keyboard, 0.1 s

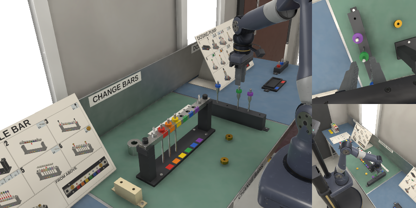R 305 524 1137, 0 100 1, -63 0 -78, 27. Base. Camera 712, -3 47 88, 100 6 0

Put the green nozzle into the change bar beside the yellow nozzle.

> f5 x7
